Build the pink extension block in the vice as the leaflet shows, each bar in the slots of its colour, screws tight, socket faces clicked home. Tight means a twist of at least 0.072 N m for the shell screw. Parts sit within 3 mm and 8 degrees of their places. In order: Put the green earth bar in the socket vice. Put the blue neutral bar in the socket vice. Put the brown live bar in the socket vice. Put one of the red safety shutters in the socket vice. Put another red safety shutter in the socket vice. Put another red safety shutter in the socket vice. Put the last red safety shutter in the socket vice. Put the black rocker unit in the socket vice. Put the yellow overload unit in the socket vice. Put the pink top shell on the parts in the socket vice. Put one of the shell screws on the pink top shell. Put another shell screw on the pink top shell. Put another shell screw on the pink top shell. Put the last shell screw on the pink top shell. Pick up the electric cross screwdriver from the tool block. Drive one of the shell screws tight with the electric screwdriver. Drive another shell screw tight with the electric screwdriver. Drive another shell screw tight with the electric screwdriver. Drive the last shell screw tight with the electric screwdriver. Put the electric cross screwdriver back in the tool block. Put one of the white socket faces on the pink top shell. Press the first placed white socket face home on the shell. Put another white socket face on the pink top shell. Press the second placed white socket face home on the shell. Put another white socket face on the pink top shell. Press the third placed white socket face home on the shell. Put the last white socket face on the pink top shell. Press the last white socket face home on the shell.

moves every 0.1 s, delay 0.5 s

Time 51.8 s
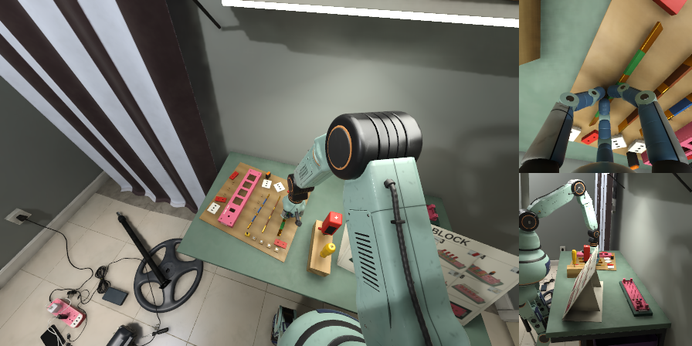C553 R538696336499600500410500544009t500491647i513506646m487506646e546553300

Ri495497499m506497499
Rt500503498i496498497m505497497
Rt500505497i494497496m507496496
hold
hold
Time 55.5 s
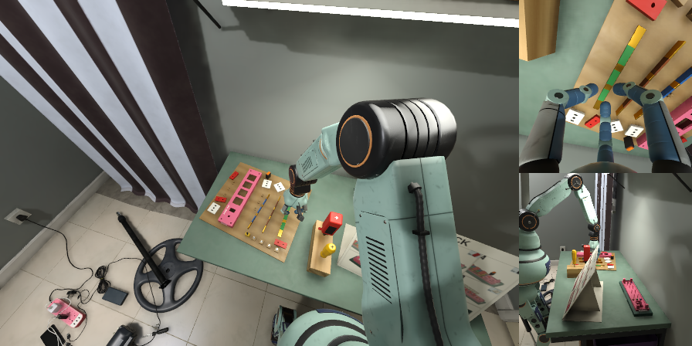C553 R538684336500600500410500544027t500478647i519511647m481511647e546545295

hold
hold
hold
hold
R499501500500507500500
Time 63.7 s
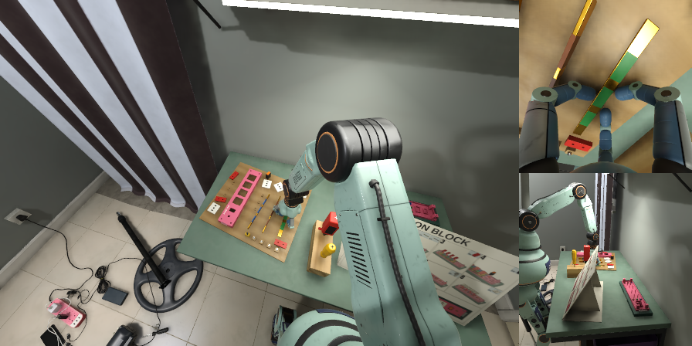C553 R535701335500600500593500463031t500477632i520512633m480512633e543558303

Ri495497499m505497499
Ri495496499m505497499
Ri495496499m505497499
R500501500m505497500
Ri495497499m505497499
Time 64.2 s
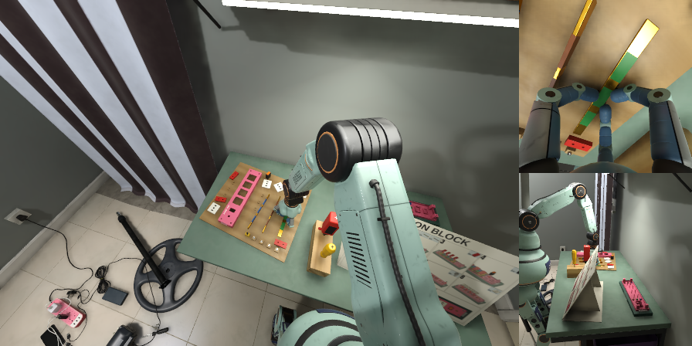C553 R535701335500600500593500463019t500481633i514508633m485508633e543558303

Ri495497499m505497499
Rt500504499i498498498m502498498
Rt500506498i496497496m504497496
hold
Ri496496496
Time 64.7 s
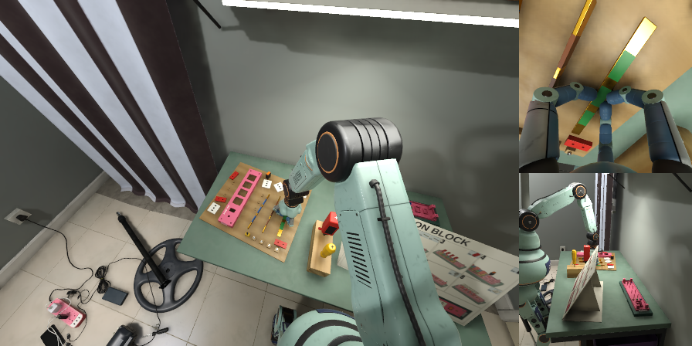C553 R535701335500600500593500463012t500478633i508505633m491505633e543558303

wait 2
R500498499
R500495499
R500493500
R500493501
R500495501
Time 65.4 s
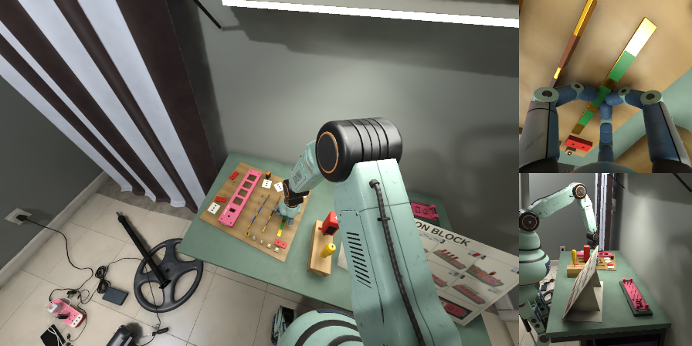C553 R535701335500600500593500463010t500479633i507506633m493506633e543558303

hold
hold
hold
Rt500507496i493495495m507496495
Rt500509494i491494492m509494492
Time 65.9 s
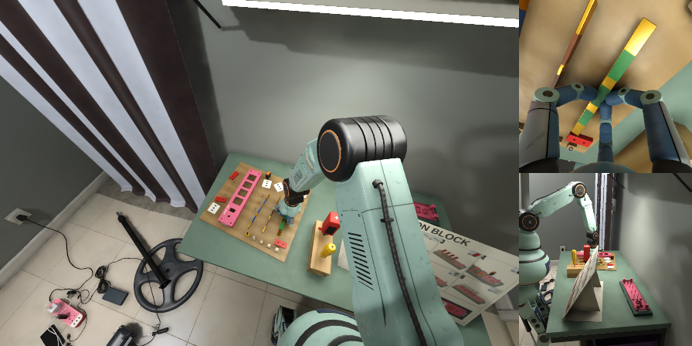C553 R535699335500600500593500463009t500479634i507505633m493505633e543556301

hold
Rt500511494i490493492m511494492
hold
hold
hold
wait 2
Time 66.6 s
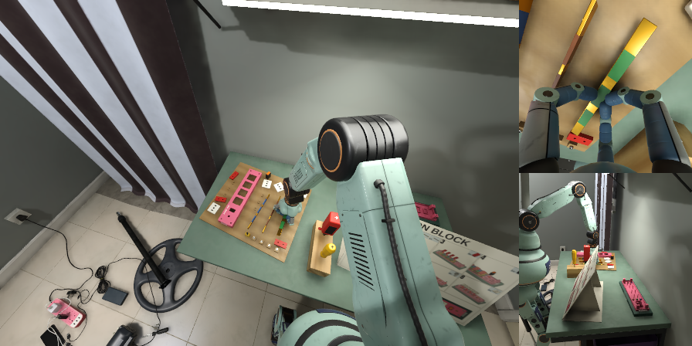C553 R535698335500600500593500463009t500479634i506504632m493504632e543556301

hold
hold
Rt500513491i487492490m513493490
Rt500514490i486492488m513492489
hold
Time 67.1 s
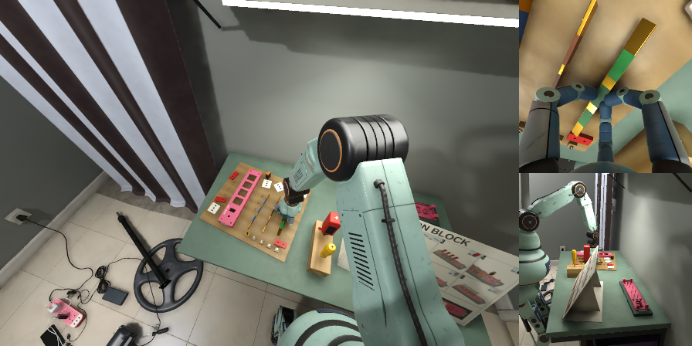C553 R535698335500600500593500463007t500479635i506503632m494503631e543556301

Rm514492489
hold
hold
hold
hold
hold
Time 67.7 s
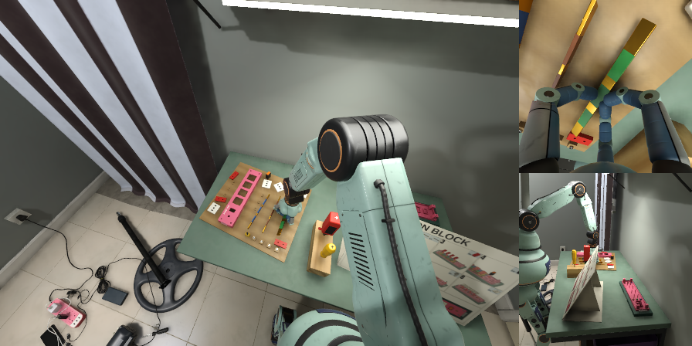C553 R535698335500600500593500463006t500479635i506503631m494503631e543556301

hold
hold
Rt500517488i484491486m516491486
Ri483491485
Rt500517487
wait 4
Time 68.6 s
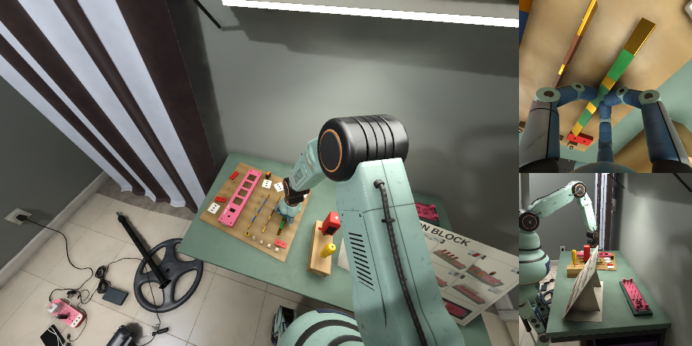C553 R535698335500600500593500463006t500479635i506503631m495503631e543556301

hold
hold
hold
hold
Rt500519485i481490482m518490483
Rt500520485m519490482
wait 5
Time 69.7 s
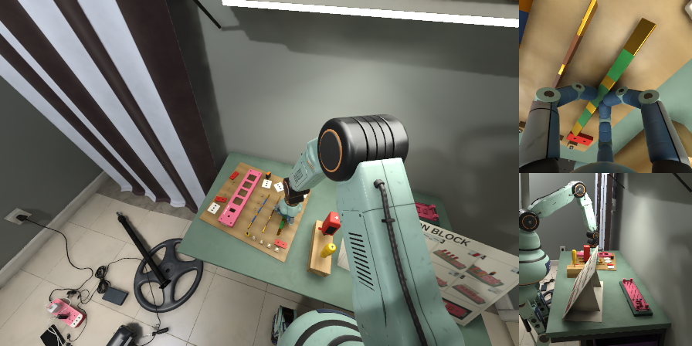C553 R535698335500600500593500463006t500479635i505502631m495502631e543556301

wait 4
Rt500523481i478488477m522488478
Rt500523480i477488476m523488476
hold
Rt500524479
Rt500522483i474489476m525489476
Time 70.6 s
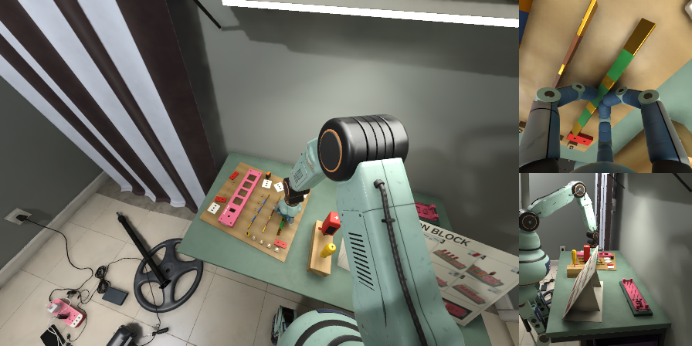C553 R535698335500600500593500463005t500479636i505502631m495502631e543556301

Ri474489475
hold
Ri474488473m525488474
Rm525488473
Rt500520482
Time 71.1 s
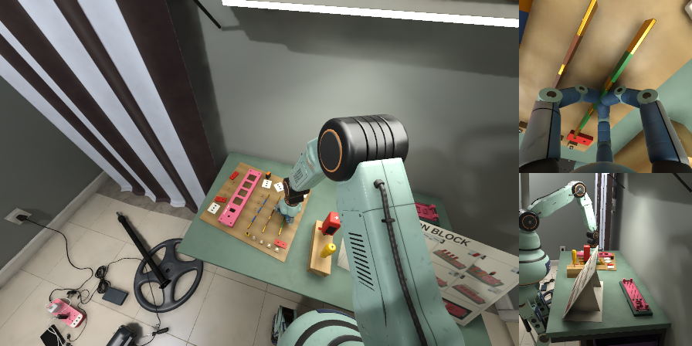C553 R535698335500600500593500463001t500484632i505500631m495500630e543556301

hold
hold
Rt500517486i477489478m522490479
Rt500514489i481492484m518492484
Rt500510492i485494489m514494489
Rt500509493i487495491m512495491
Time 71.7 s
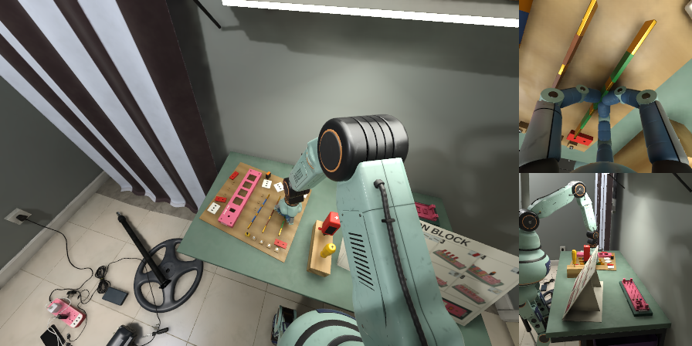C553 R535698335500600500593500463001t500485634i505500632m495500632e543556301

Rt500507494i489496493m510496493
Rt500506495i490497494m509497494
Rt500506496i491497495m508498495
Rt500505497i492498495
Rm508498495
Rt500504497m507498496
Ri493498495
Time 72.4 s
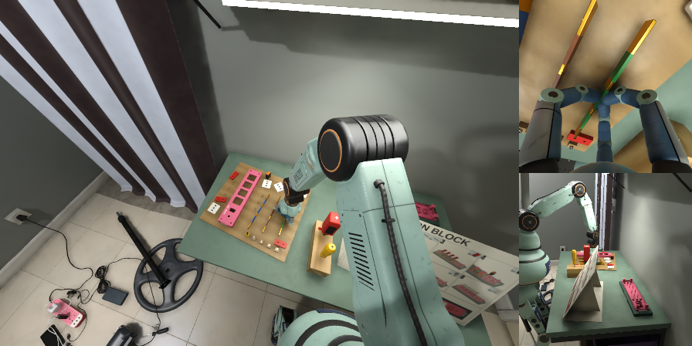C553 R535698335500600500593500463001t500484633i505500632m495501632e543556301

R500501500499500498500
R500503500498500495500
R499504500498500494500
R499503500499500495500i493498496
hold
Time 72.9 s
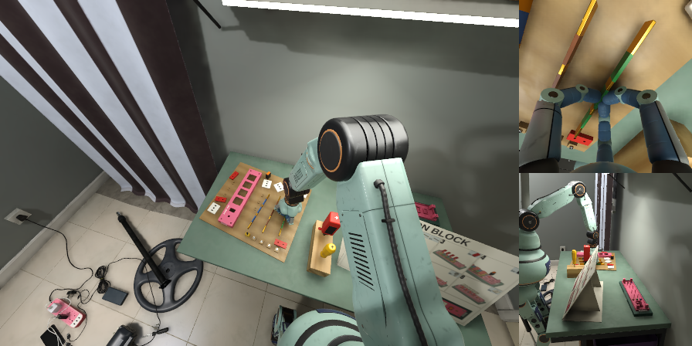C553 R535698335500600500593500463001t500485633i505501633m495501633e543556301

Rt500503498
hold
R500501500i495499497m505499497
Rt500501499i498499499m502500499
Rt500499500i501500500m499500500
